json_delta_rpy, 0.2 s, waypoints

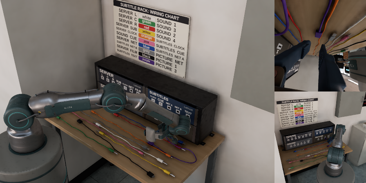R 483 -424 64, 13 73 -67, -97 25 9, 30. Base. Camera -738 -980 1170, 76 40 -52, 46 -89 -1

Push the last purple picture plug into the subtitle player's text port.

{"arm": {"position": {"x": 1.4, "y": 1.1, "z": -36.2}, "rotation": {"roll": 8.5, "pitch": -2.4, "yaw": -2.3}}, "base": {"forward": 0.4, "left": -0.6, "turn_left": 0.0}}
